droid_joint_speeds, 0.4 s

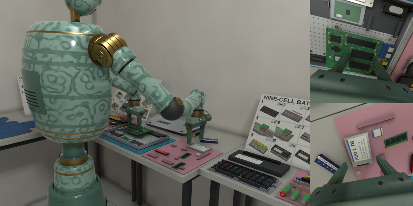R joints 33 38 -32 83 81 -112 -31, 469 -341 45, 0 -1 -100, -100 3 0, 86. L joints 66 15 -96 90 90 -92 106, 392 27 46, -1 0 -100, 2 100 0, 71. Torso joints 399. Base. Camera -538 -1046 506, 70 68 -22, 70 -71 1

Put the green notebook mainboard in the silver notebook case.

[0.00, 0.00, 0.00, 0.00, 0.00, 0.00, 0.00, 0.22, -0.03, -0.02, -0.01, -0.04, -0.07, 0.03, 0.00, 0.45, 0.000, 0.000, 0.000, 0.000]
